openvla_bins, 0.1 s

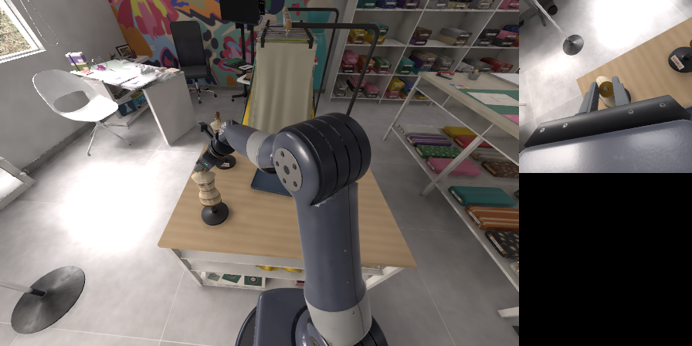R -218 -27 676, -65 38 66, 30 -68 67, 27. Base. Head 6 45. Camera 1534, 0 -70 -71

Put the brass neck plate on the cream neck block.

128 128 128 128 128 128 0 128 128 128 128 128
